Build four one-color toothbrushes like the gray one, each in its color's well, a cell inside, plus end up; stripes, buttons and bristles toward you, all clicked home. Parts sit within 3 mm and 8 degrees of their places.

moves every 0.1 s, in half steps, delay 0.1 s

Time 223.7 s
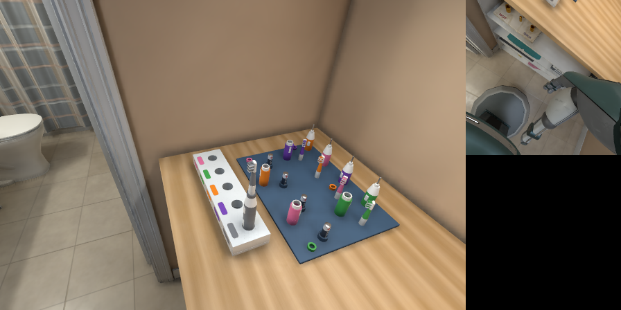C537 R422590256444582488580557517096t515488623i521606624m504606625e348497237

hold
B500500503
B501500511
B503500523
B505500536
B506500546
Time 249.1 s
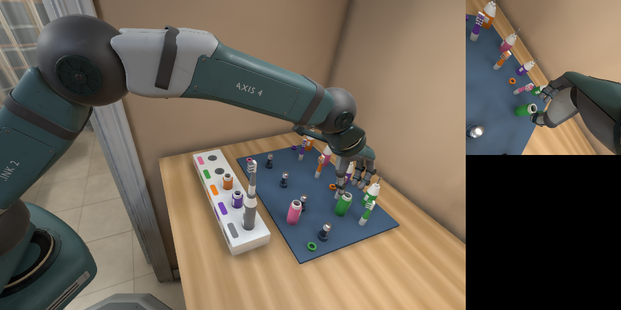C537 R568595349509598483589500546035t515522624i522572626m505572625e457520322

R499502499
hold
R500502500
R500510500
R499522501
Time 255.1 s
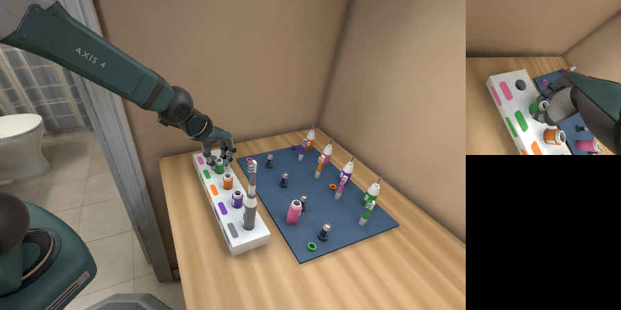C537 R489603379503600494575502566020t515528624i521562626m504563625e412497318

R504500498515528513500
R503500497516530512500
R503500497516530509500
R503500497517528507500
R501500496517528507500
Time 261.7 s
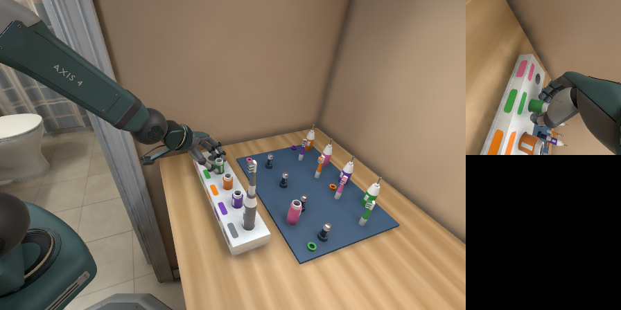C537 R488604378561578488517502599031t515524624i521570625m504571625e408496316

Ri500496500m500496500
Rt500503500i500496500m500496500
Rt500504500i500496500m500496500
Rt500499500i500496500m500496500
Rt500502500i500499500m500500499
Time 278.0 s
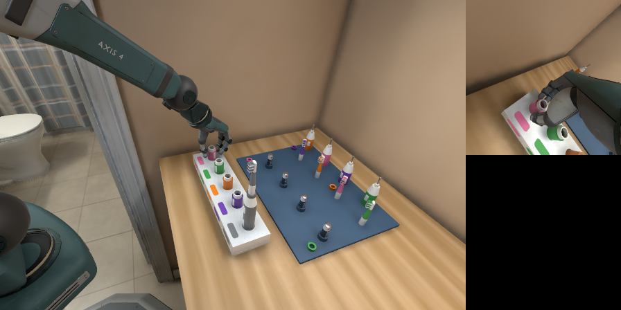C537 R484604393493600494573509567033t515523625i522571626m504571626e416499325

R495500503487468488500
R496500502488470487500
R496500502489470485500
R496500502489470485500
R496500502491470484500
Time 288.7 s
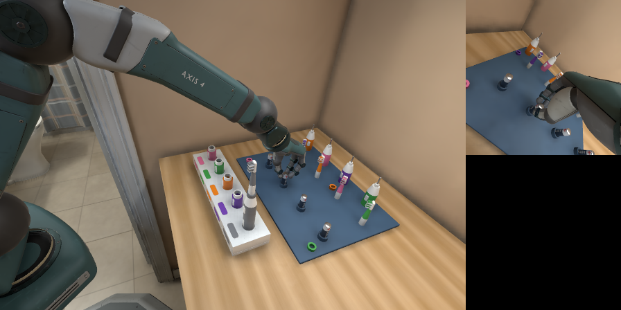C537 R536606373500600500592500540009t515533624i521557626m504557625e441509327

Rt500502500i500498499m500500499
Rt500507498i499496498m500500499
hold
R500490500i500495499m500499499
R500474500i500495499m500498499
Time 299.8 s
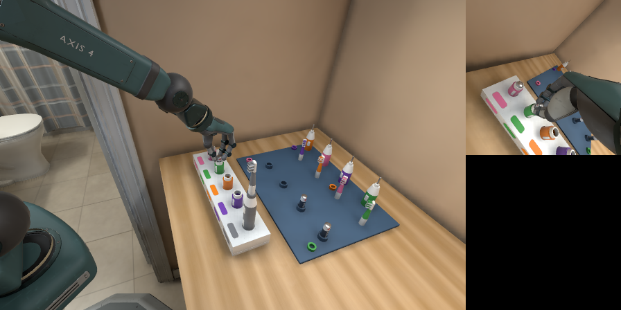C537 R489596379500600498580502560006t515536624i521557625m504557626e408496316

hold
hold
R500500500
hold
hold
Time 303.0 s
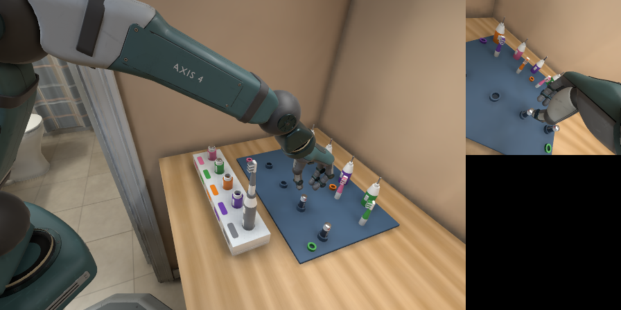C537 R544596352500600500596500526020t515529625i521564626m504564625e440507320

R500500500
hold
R500504500
R500516500
R499530499
R499538499
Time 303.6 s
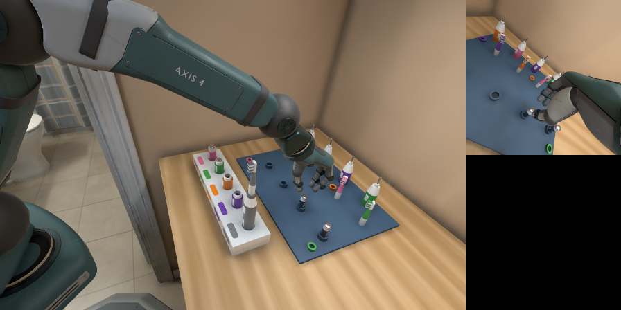C537 R544599352500600500596500526020t515529625i521564626m504564625e441507320

R499536499t500506500i500494500m500495500
R500528500
R500518500t500506500i500494500m500495500
R500508500t500506500i500494500m500495500
Rt500501500i500494500m500495500
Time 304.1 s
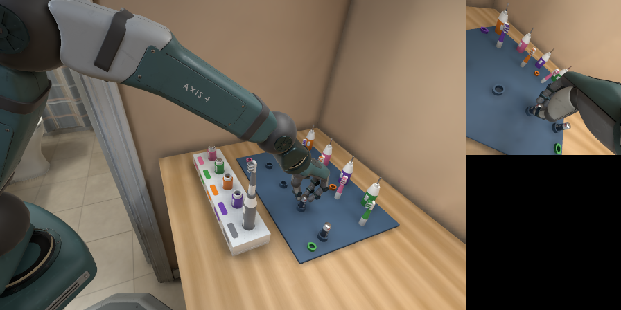C537 R544605352500600500596500526008t515535625i521558626m504559626e443509320

Rt500503499i500497499m500499500
Rt501508497i500496498m500499499
Rt501512496i499496497m500499498
Rm500498498
Ri499494498m500496498
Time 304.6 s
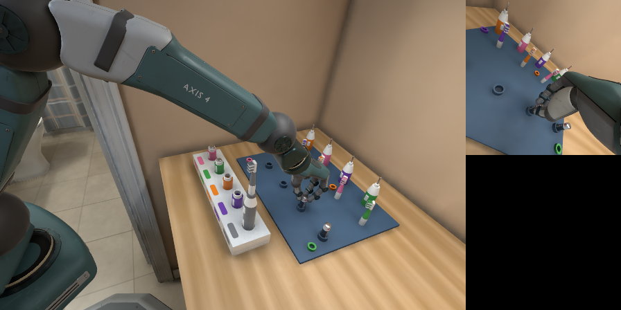C537 R544606352500600500596500526006t515537624i521556625m504559625e443509320

R500494500i500493498
R500476500
R487460502
R459454509500496500500
R432454517500492500500
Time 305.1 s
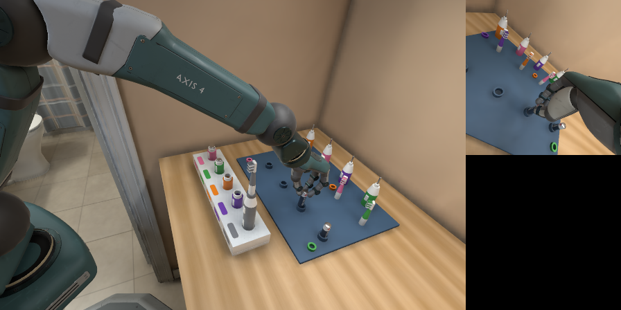C537 R540599353500600500596500527005t515537624i522555625m504558625e438506319

R409460524500490500500
R397468526499490501500
R393474528500488503500
R394474529499486501500
R394474529499486501500
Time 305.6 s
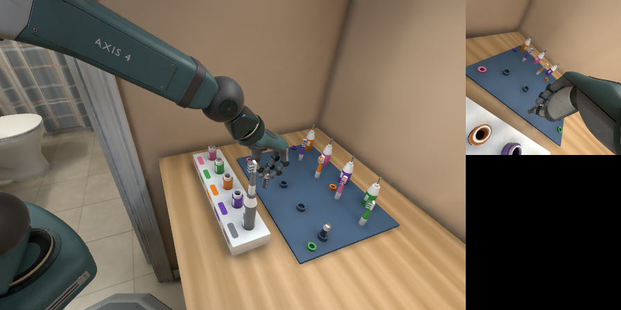C537 R514590358501600500593499538005t515537624i522555625m504558625e415497315

R401478527501486501500
R423482523501488501500
R450488517500492503500
R475496510
R492498506
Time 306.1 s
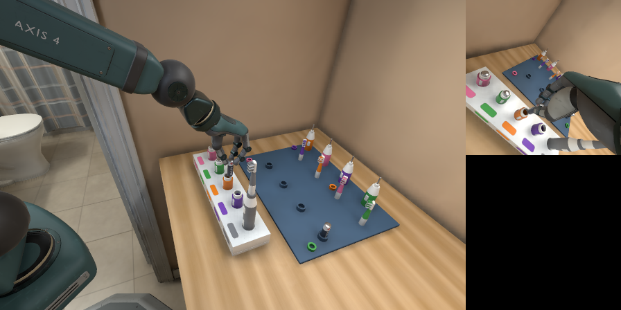C537 R496586362500600500589500545005t515537624i522555625m504558625e401495310

hold
hold
hold
R497504503500496497500
R496506504497492495500
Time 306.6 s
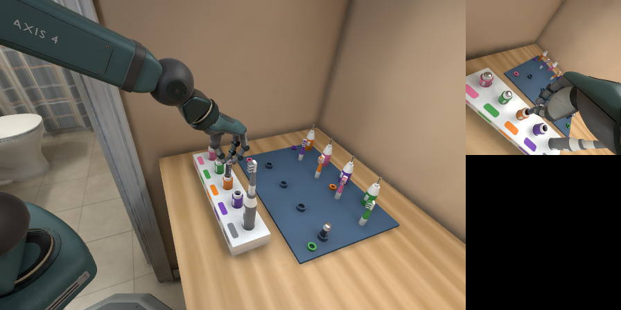C537 R496586363501600500589499546005t515537624i522555625m504558625e401495310

R496508502498494496500
R499512501
R500512500
R500512500
R500516500m501495498
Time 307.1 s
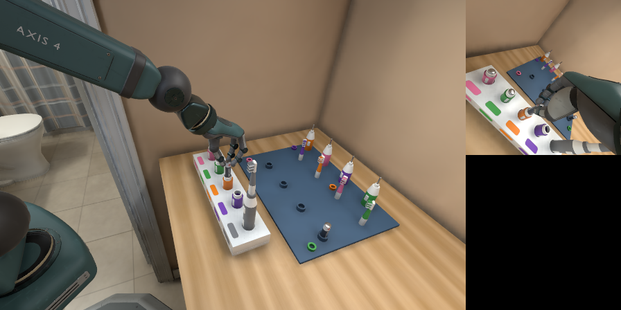C537 R495588363503600499587498549005t515537624i522555625m504558625e401495310

R500522500
R500530500
R500536500
R500528500
R500514500
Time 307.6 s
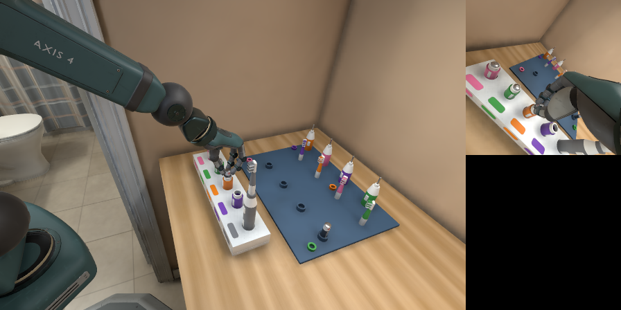C537 R495596363502600499587498549005t515537624i522555625m504558625e406496312

R500504500
hold
hold
Rt500505499i499497499m500498499
Rt500501500i500501500m500500501
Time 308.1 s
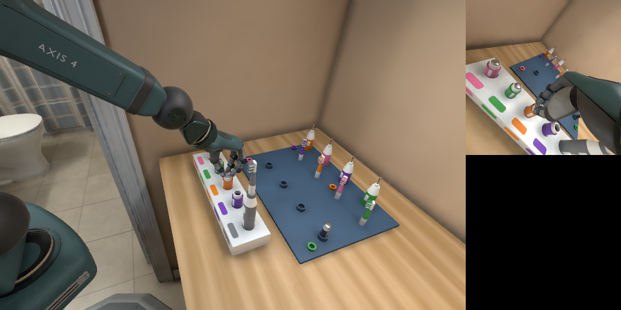C537 R495597363503600499587498549005t515537624i522555625m504558625e406496312

Rt500498500i500502500m500502500
Rt500496500i500504500m500505500
Rt500494500i500508500m500507500
Ri500508500m500507501
Rt500497500i500505500
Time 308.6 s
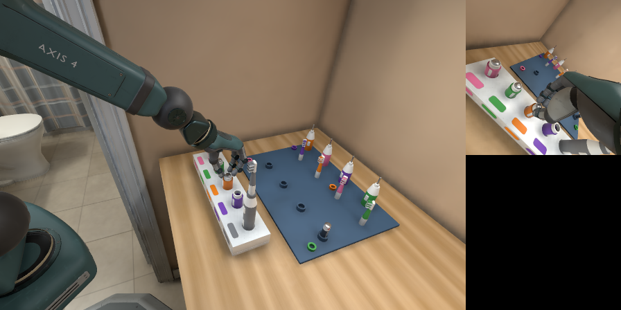C537 R495597363503600499587498549016t515531625i522561625m504564625e406496312

R500500500i500501500m500499500
R500490500m500498500
R503470500
R519456493500504500500
R544452483500508500500
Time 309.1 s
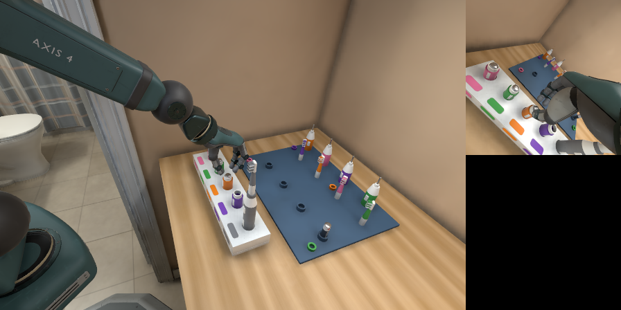C537 R497592363503600499588498548019t515530625i522564625m504564625e404495311

R569464473500514500500
R587486465501516501500
R594500458500518500500
R593504449500518500500
R589506442500518500500
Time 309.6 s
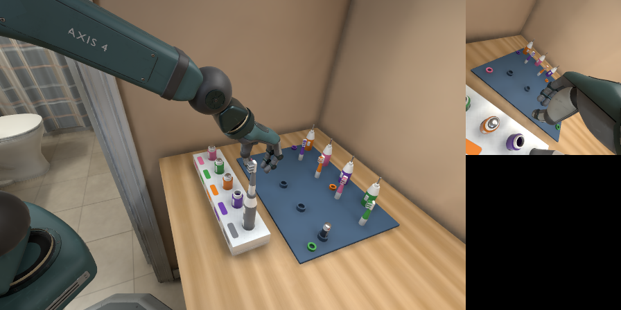C537 R519587354501600499594499534019t515530625i522564625m504564625e417498315

R587506438500518500500
R586506437500518500500
R584506436500518500500
R581510436500516500500
R580518437500516500500
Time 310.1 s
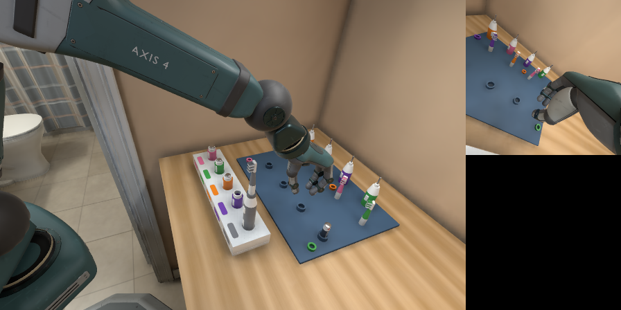C537 R542589339500600500598500519019t515530625i522564625m504564625e434503315

R562526448501512499500
R538534467500508497500
R517528483
R505516494
R500504497500500500500
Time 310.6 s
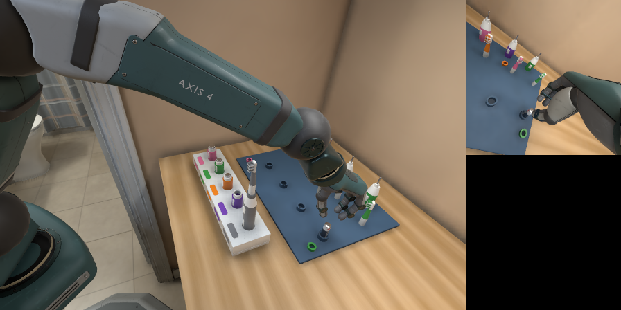C537 R552596331500600500599500512019t515530625i522564625m504564625e443508314

R499500499
hold
R500506500
R500518500
R499530499
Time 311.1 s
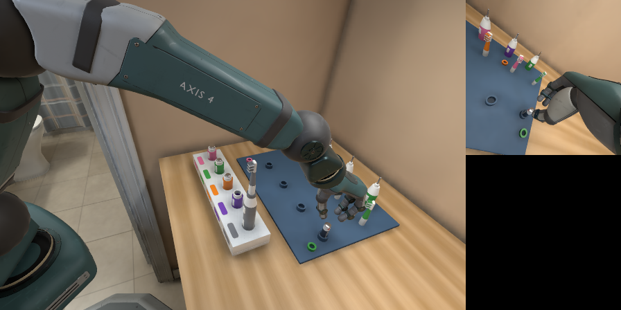C537 R552597331500600500599500512019t515530625i522564625m504564625e444509314

R500538497
R501534499t500505500i500495500m500495500
R500526500
R499518499t500505500i500495500m500495500
Rt500505500i500495500m500495500
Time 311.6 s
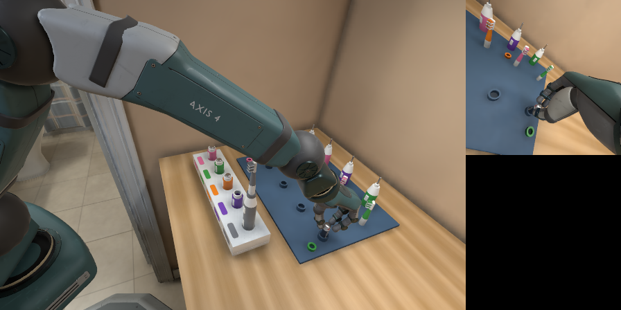C537 R552605331500600500599500512011t515534625i522559625m504559625e447511314

R500500500t500505500i500495500m500495500
Rt500500499i499500500m500497500
Rt500505498i499498499m500499499
Rt501509497i499495498m500498498
R500500500t500508498i500496499m500499499
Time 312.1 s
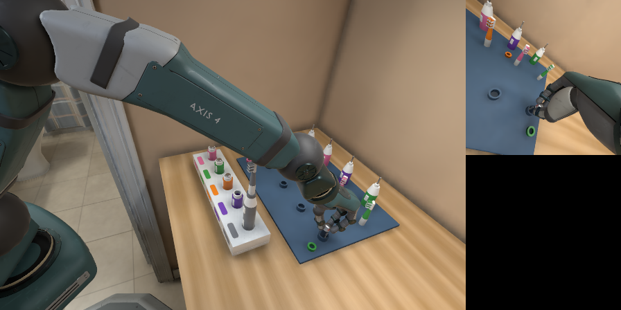C537 R552606331500600500599500512007t516535624i521558626m504557626e447511314

Ri500496498m500498499
R500490500
R500474500
R485456505
R461444514500496500500
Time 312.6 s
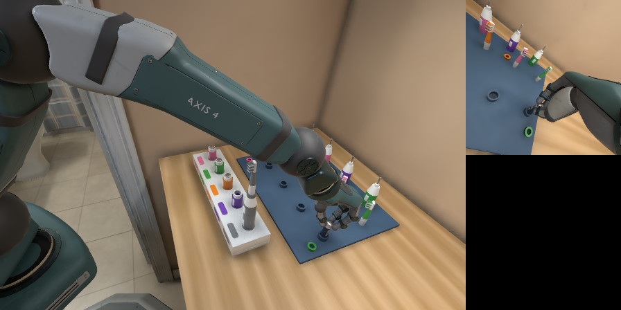C537 R552602331500600500599500512007t515536624i521557625m504557626e446510314

R436440524500494500500t500507498i499495499
R415446532500492500500
R406450534499490501500t500508498m500497499
R404452535499490501500i500494498m500496498
R403456537500490503500t501509497
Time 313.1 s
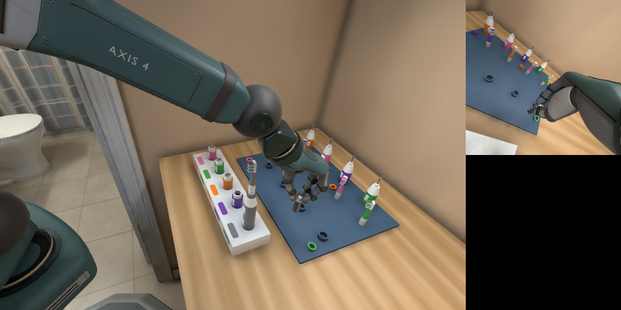C537 R529586338501600500598499520006t515536624i521557625m504557626e421499313

R402458538500488503500
R403470540500486500500
R407490538500486500500
R427514531500490503500
R456534520500494503500
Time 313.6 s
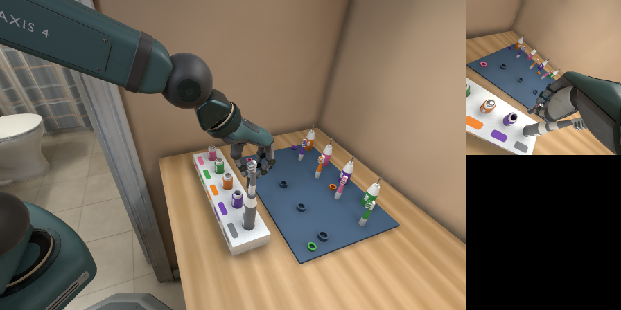C537 R506580346501600500595499530006t515536624i521557625m503557625e402495309

R481534510
R493518505
hold
hold
hold
R499504504499496499500
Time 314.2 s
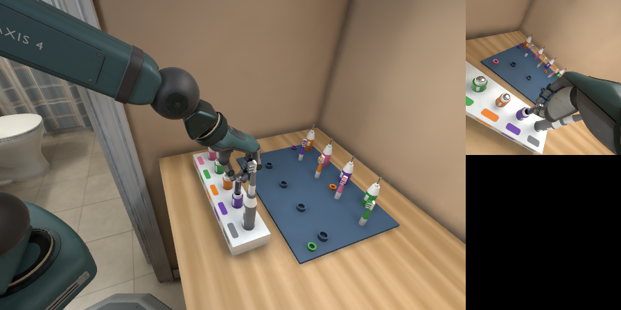C537 R502585347500600500595500532006t515536624i521557625m503557625e400495309

R499506507497494497500
R499510504
R499512501
R500512500
R500512500
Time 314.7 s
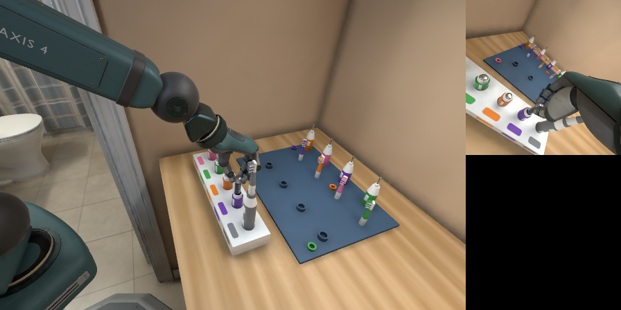C537 R502588348501600499594499535006t515536624i521557625m503557625e401495309

R500516500t500508497
R500522500
R500530500
R500534500
R500526500
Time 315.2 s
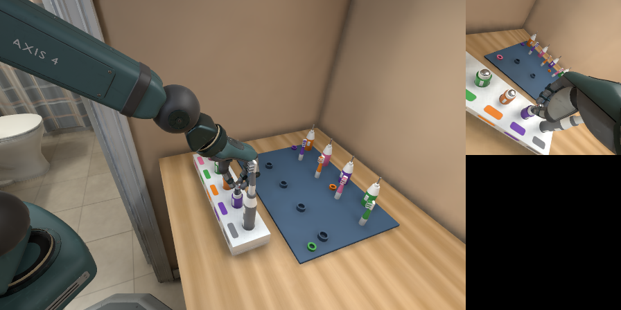C537 R502594348501600499594499535006t515536624i521557625m503557625e405495311

R500514500
R500506500
hold
R499502501500500500500
hold
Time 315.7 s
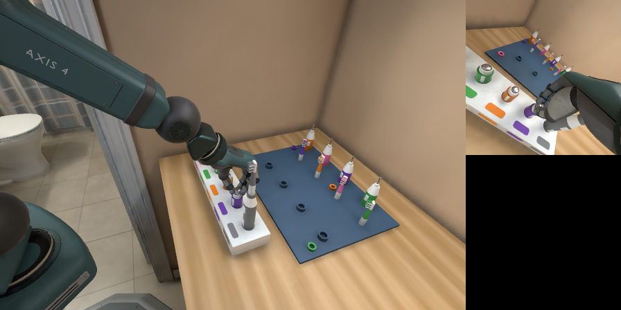C537 R502597348501600499594499535006t515536624i521556625m503557625e406496311

R500502500t500506498i499496498m501498499
Rt500502500i500499500m500499500
Rt500499500i500501500m500501500
Rt500497500i500503500m500504500
Rt500496500i500505500m500506500
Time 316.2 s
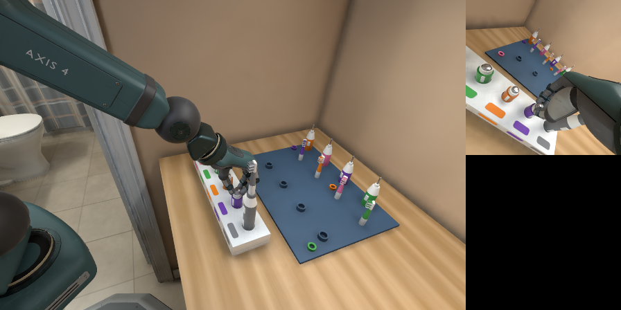C537 R502597348501600499594499535008t515534624i521557625m504557625e406496311

hold
hold
hold
R501498501t500495500i500506500m499508501
R507482507t500493500i500508500m500512501
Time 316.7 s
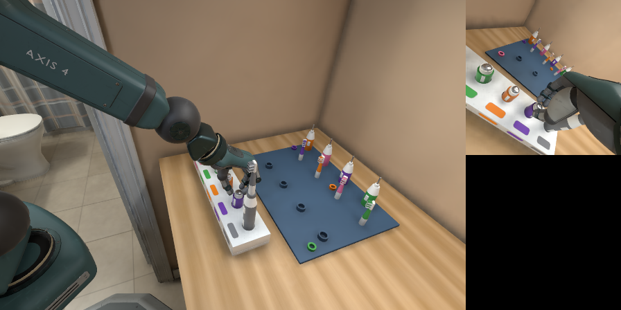C537 R502597348501600499594499535016t515531624i521562625m504562624e406496311

R519468514503502500500t500493500
R546468530507506501500i500504500m501503500
R575476548510510504500
R590486559514516505500
R591492560517520505500
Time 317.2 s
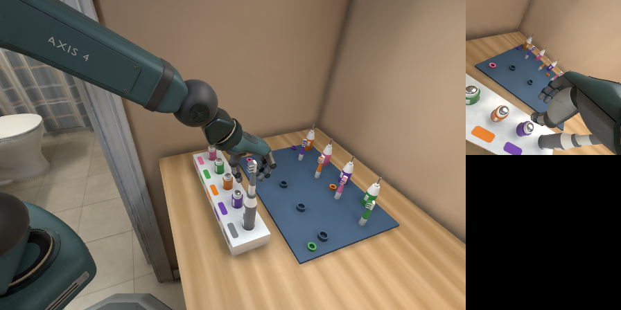C537 R514590357499600505596499529033t515523624i521570625m504572625e417498315

R591492560521522503500
R591492560523524502500
R590494559524526503500
R588494557526526501500
R588494554525526499500
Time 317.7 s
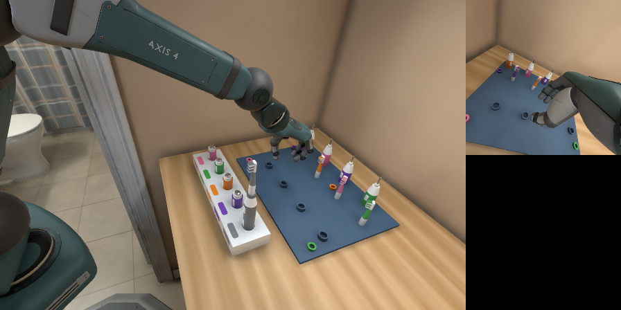C537 R536588372497597522599500510033t515523624i521570625m504571625e433504323

R587494553527526497500
R587494556528524496500
R588496557528522496500
R588500557527520494500
R583508555524518494500
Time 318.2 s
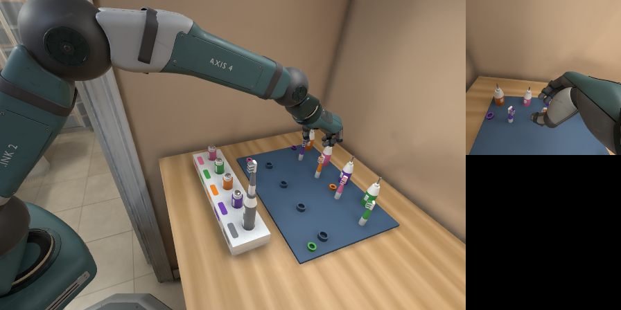C537 R562586390506588547599500486033t515523624i521570625m504571625e453520333

R560522540518512495500
R535532521511506497500
R515522508505504497500
hold
hold
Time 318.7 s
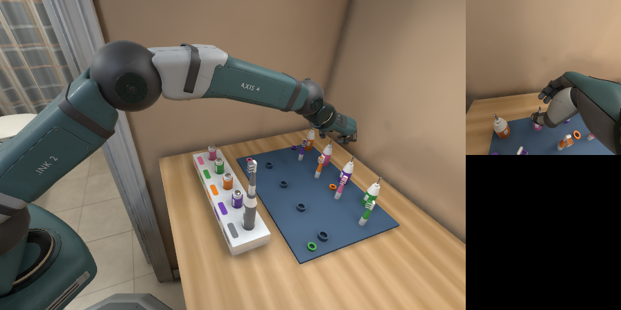C537 R573592399512582556598500478033t515523624i521570625m504571625e460529337

R501498499
hold
hold
R501504499
R503510497
R501520499
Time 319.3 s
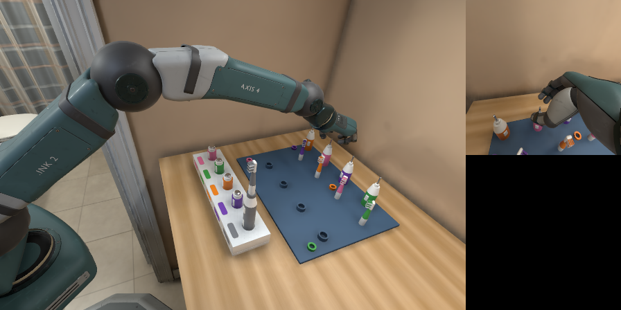C537 R573592398513582556598500478033t515523624i521570625m504571625e460529337

R500530500
R500538500
R500542500t500506500i500495500m500496500
R499536499
R499524499i500495500m500496500
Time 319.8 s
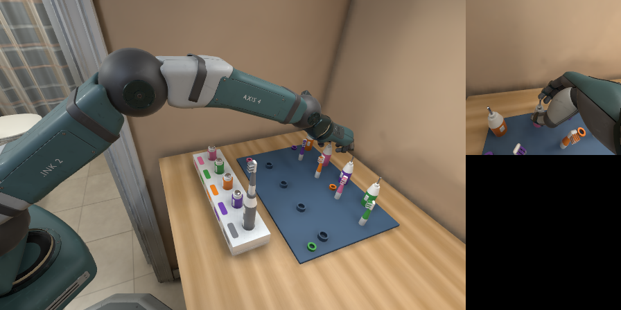C537 R574601398513582556598500478028t515526624i521568625m504569625e462532337

Rt500504500i500495500m500496500
R500504500t500504500i500495500m500496500
Rt500499500i500495500m500496500
Ri499500500m500495500
Rt500504499i499498499m500500499
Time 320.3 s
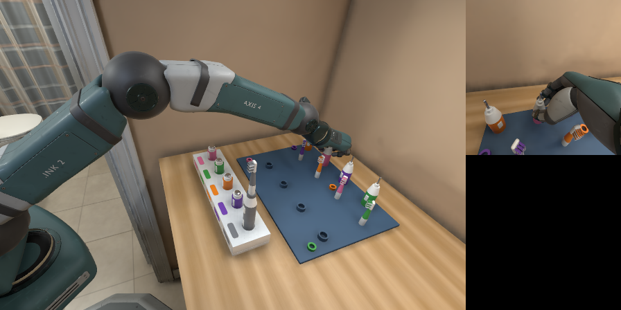C537 R573603398513582556598500478020t515529625i522563626m504565625e462532338

Rt501508499i500497499m500501500
Ri500497499
R500500500497498500500t500506499
R501500501487490502500t500505499m500499500
R503500503478482504500i500496499m500498499
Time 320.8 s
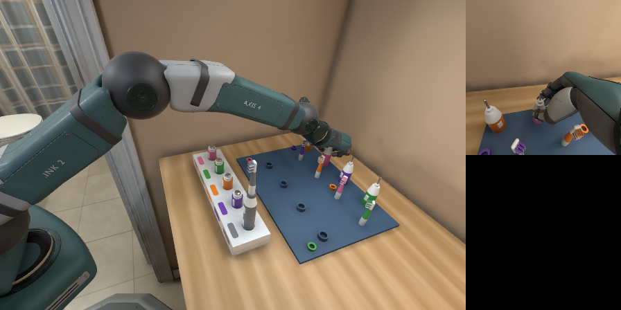C537 R573603398512582555598500479019t515530625i521563626m504565625e463533338

R503500505473478506500
R503500505473476503500
R503500505475474501500
R502500507475474501500t499505498
R502502507476472500500
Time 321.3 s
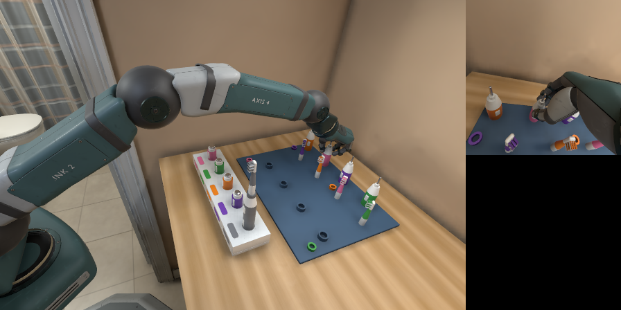C537 R574603398500594534600500501018t516530625i521563626m504564625e467540340

R500502506476472497500
R500500506477472496500
R500500506477472496500
R499502504478470494500
R499502504478470494500
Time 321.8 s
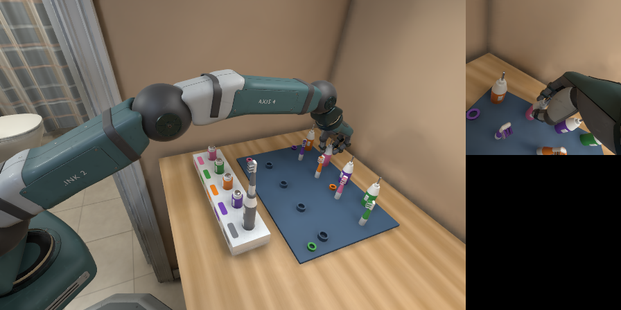C537 R574603399497599512596500528018t516530624i521563625m504564625e469547342

R499502504480470493500
R499502504483472493500
R499502501488484495500
R501500501
R500486500500500500500
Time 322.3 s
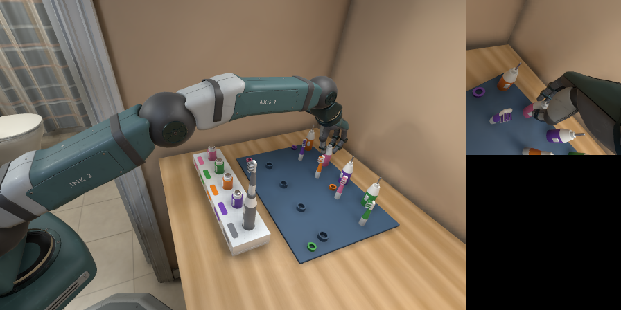C537 R573603399501600497588500548018t516530624i521563625m504564625e470551344

R500466500t498505499
R494438500
R484422499
R462416498500498500500
R440420498500496500500
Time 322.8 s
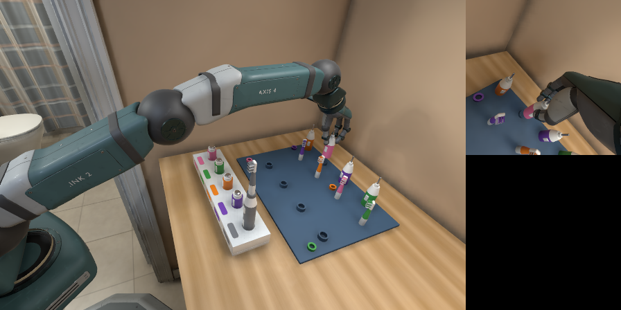C537 R571590399501600498588500548018t513531624i521562625m504564625e466542343

R419436498500494500500
R405458496499494501500
R398474495499494501500t502504499
R394486496499492501500
R394496496499492501500
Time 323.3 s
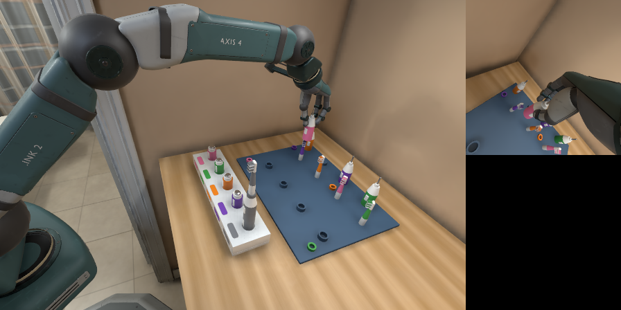C537 R547577397502600498585499553018t514531624i521562625m504564625e445515335

R394500496499492501500
R394500496499490501500
R394500496499490501500
R392500498500490503500
R394500499500490503500
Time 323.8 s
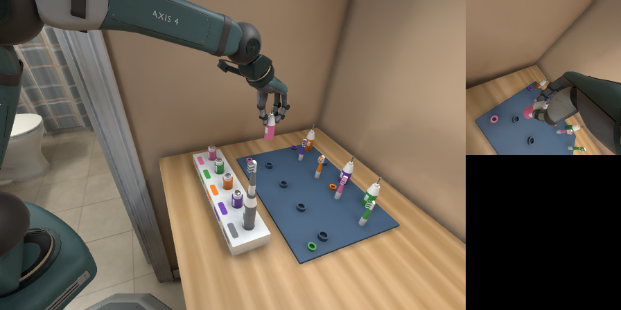C537 R519576395503600498580499560018t515530624i521563625m504564625e424501326

R394500499499488501500
R394502499499486501500
R397508499499486501500
R402516499500488503500
R431526500500492503500
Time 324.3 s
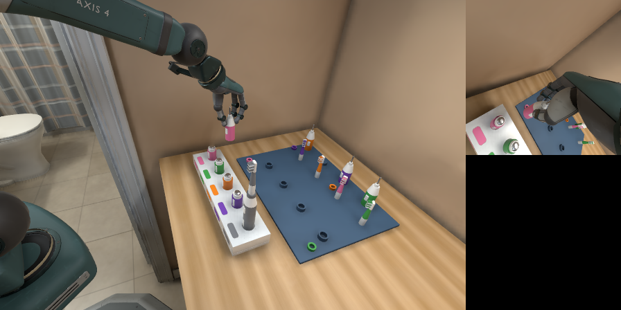C537 R491577393503600498572499569018t515530624i521563625m504564625e407496316

R460532502499494501500
R485524505
hold
hold
hold
